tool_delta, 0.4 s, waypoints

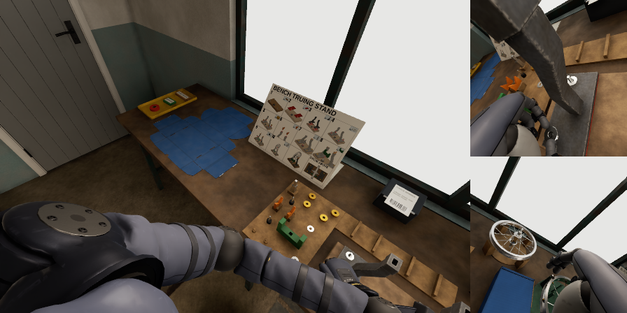R 574 382 -160, 17 98 11, 83 -21 51, 85, tips 15 -3 124, 23 97 125, 6 97 125, -10 40 66, -22 39 59. L 268 649 152, 0 100 0, -2 0 -100, 9, tips 17 -29 107, 18 -62 108, 6 -44 64, -10 -42 58, -21 -40 53. Base. Head 34 45. Camera 707, 0 71 70, 100 0 0

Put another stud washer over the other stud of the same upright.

R500500500500500500501i500500500m500500500r500500500l500501500 L499501501500500500491t500495496i501506497m500500500r500499499l500499499 B500500500
